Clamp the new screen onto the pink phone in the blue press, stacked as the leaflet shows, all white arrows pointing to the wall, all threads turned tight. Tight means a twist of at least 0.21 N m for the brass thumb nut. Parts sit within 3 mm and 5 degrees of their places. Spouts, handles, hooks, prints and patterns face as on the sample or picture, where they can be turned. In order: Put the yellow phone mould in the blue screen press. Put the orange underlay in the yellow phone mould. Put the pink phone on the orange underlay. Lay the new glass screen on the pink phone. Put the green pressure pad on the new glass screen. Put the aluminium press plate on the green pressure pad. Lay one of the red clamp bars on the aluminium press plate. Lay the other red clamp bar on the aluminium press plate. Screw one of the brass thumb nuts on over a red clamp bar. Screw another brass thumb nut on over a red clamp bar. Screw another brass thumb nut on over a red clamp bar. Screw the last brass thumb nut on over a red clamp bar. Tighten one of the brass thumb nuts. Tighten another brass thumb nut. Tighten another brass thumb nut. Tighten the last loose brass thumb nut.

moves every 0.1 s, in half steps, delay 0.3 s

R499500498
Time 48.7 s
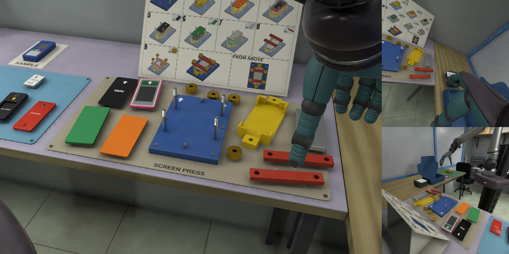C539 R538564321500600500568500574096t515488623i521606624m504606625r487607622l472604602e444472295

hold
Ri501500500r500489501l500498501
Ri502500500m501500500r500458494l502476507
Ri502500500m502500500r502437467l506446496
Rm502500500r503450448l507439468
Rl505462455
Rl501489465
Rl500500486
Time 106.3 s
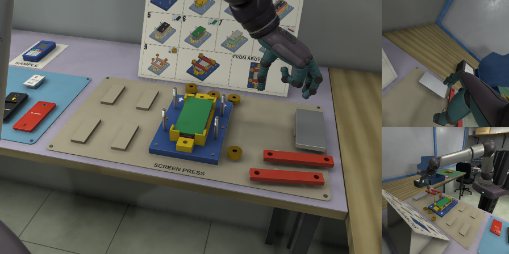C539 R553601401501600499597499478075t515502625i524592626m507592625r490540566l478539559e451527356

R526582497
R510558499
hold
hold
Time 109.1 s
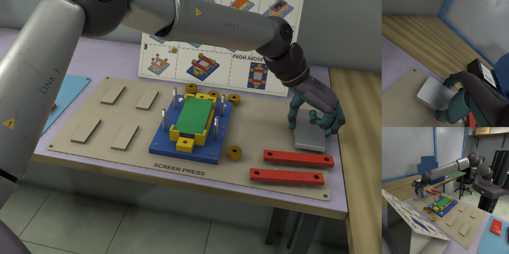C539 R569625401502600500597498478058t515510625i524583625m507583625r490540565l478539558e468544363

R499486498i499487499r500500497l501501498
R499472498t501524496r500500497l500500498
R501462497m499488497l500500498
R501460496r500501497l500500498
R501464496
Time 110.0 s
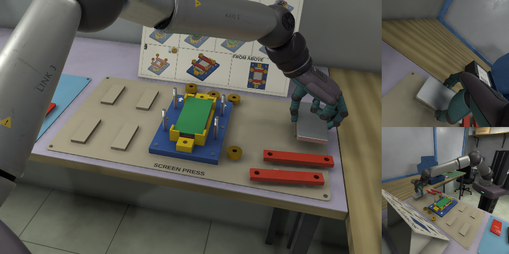C539 R569620401502600500597498478057t515510624i523581625m506582625r491541558l479540553e467541361

Rr500501499l500501500
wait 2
R499478498
R497456497
R478426499
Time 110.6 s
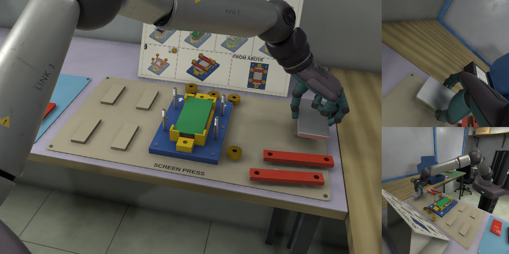C539 R569618401502600500597498478057t515510624i523581625m506582625r490543556l478542551e467541361

R453414498
R413428501
R382454502e399446492
R359480504
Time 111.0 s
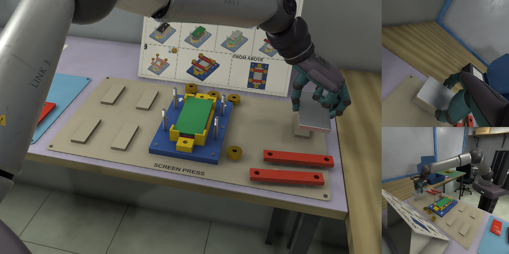C539 R568611401502600500597498478057t515510624i523582625m506582625r490543556l478542551e466538360

R353492504
R350496503
R350498503
R350498503
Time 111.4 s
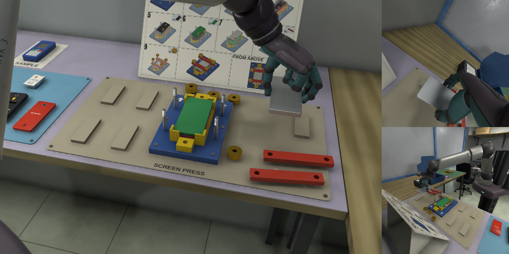C539 R549604402502600500597498478057t515510624i523581625m506582625r490543556l478542551e451529358

R352502502
R360516501500498500500
R377534502
R415550501
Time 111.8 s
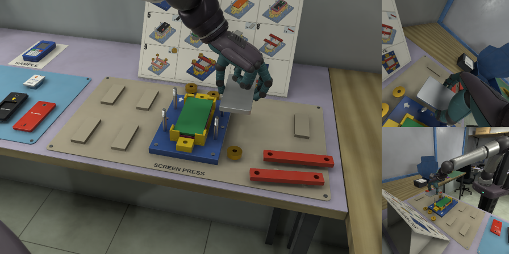C539 R525604403502600500597498478057t515510624i523581625m506582625r490543556l478542551e433522354

R453554500
R482544498
R495526498
R499510496
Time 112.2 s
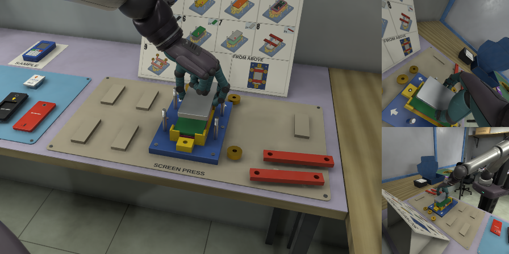C539 R506609403503600500598497479057t515510624i523581625m506582625r490543556l478542551e420521350

hold
hold
hold
hold
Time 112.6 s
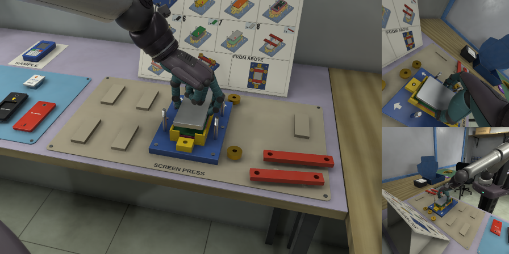C539 R505614403502600500598498479057t515510624i523581625m506582625r490543556l478542551e418523352

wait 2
R499506498501502502500
R500514500
R500518500
R502514499
R501508497
hold
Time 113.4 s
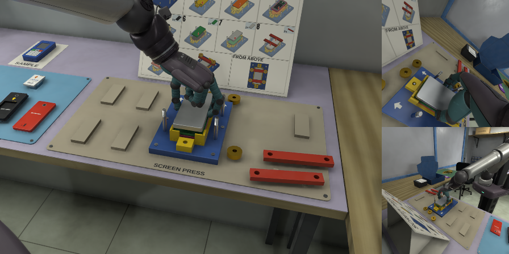C539 R505616403502600500598498478057t515510624i523581625m506582625r490543556l478542551e418523352

hold
hold
hold
hold
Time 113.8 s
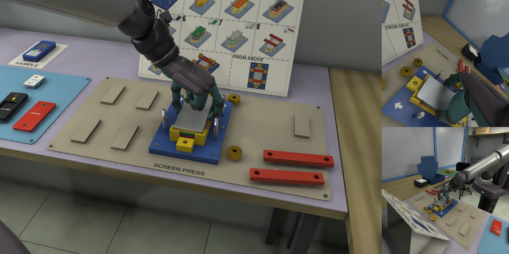C539 R505618404502600500598499478057t515510624i523581625m506582625r490543556l478542551e419524353

hold
Rt500512499i500494499m500494499
Rt500501500i500499500m500499500
Rt500498500i500502500m500502500
Rt500496500i500504500m500504500
Rt500494500i500508500m500508500r500499502l500499501
R499500496r500497503l501498505
Rt500498500i500504500m500504500r500498506l500499503
Rr500499504l501499505
R501490497l500499504
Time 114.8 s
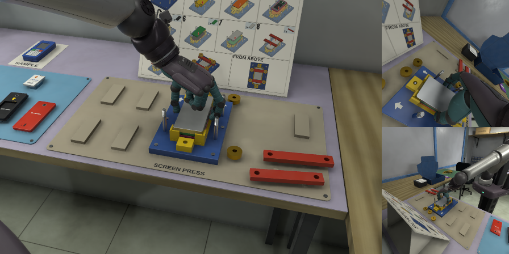C539 R505618404502600500598499478069t514504624i524588625m506588625r490542557l478541552e419524353

R501474497t501501500r500500502
R505446496500498500500r500500502l500499502
R508418493500494500500r500500502
R530410483500476500500t500512500i500488500m500488500r500500503l501500501
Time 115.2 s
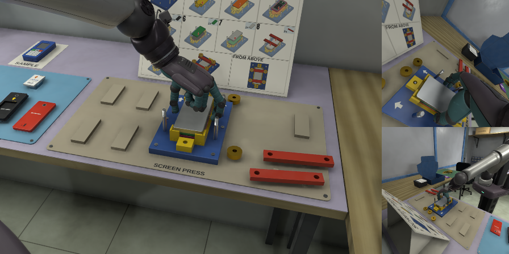C539 R505617403501600500598499478072t514503624i524590625m506590625r490540562l478540558e419524353

R562422465500452500500
R588450449501428502500t500511500i500489500m500488500
R599474443501414502500t500509500i500495500
R593488445500410500500t500502500i500495500m500495500
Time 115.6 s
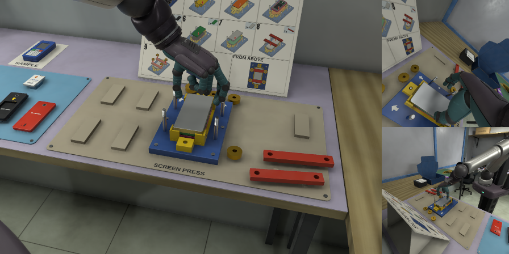C539 R507605402501600500599499484059t515509625i524584626m506584626r490540565l479539559e420519348

R583494453502416499500t500502500i500496500m500496500e613456417
R572496459501422497500i500499500m500499500e608470423
R567496461501428497500t500508499i500496499m500496499r500500499l500500499e605482431
R565496462499430498500t500502500i500498500m500498500r500501500l500499500e605490431
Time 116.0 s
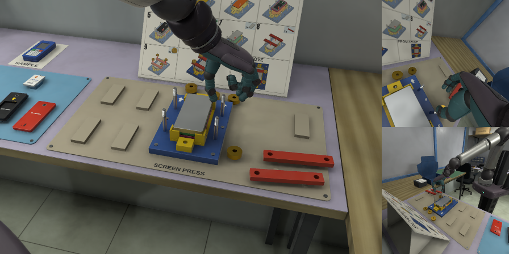C539 R522601394500600500595500530042t515518625i524575626m506574626r490540566l479539560e435508335

R567496461500428500500t500508499i500495500m500495499r500501499l500500499e603500438
R571498460500424500500t500499500i500501500m500501500r500500501l500500501e608512444
R579498459502420499500m500502500
R589504453502416499500
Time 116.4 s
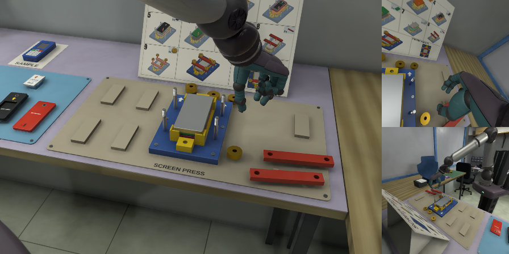C539 R533601388500600499576500565034t515522624i524571625m506571625r490540566l479539559e452504323

R599516445503412501500
R588544449503426501500
R565572462503448501500
R532582478502472499500
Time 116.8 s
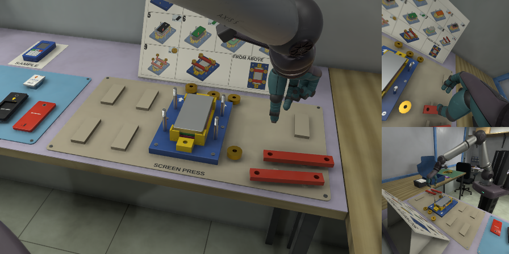C539 R546601382500600499540501592035t515522624i524572625m506572625r490540566l478539560e470506314

R513572489
R502548495
hold
hold
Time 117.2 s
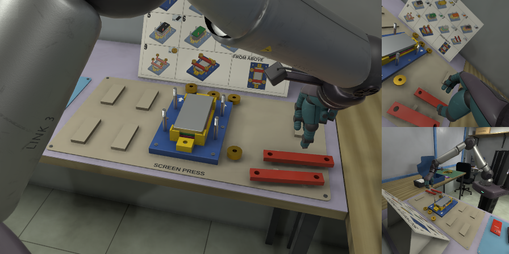C539 R556612376500600500512500599036t515522624i524572625m506572625r490540566l478539560e488516310

hold
hold
hold
hold
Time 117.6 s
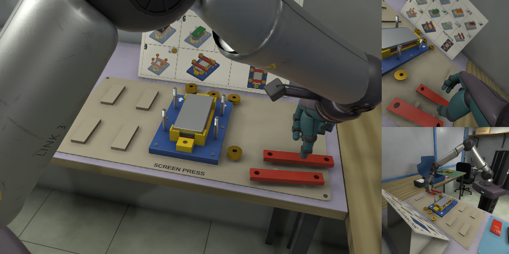C539 R557617376500600500511500599036t515522624i524572625m506572625r490540566l478539560e491519310

hold
hold
R497498499
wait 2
R498510501
R498522501
R498536501
R499540498
R497534499
R497526499
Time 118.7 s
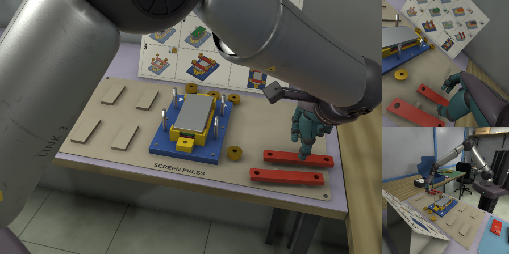C539 R556619376500600500512500599036t515522624i524572625m506572625r490540566l478539560e492519311

hold
hold
R499500498
R499500498t500505500i500495500m500495500
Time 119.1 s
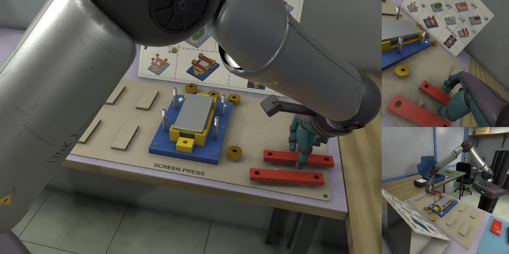C539 R556624376500600500512500599036t515522624i524572625m506572625r490540566l478539560e495522311

Rt500511500i500489500m500488500
Rt500511500i500489500m500488500
Rt500510500i500490500m500490500
Rt500503499i499500500m500500499r500500499l500500499
Rt501510496i499499498m500498497r500500497l501500497
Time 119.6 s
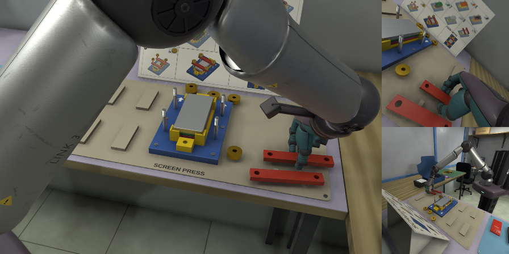C539 R556625376500600500512500599026t515526624i524567625m506567625r490540566l478539560e495522311

Rt502516494i499496497m499495496
Ri499493498m499493497r500500497l501501497
Rt501515496i499490498m499490497r500500497l501500497
R500492500r500500497l501500498
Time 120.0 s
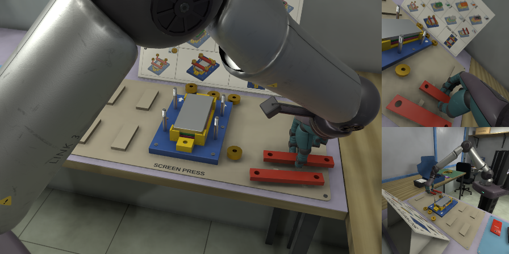C539 R556625376500600500512500599020t515529624i524564626m506564625r490540565l479539559e495522311

R500484500t501516495i499490497m500490496r500500497l500500498
R499472498r500500497l500500498
R499462498t502520494m500490496l500500498
R497460499t501517495i499493498m500492497r500501497l500501498
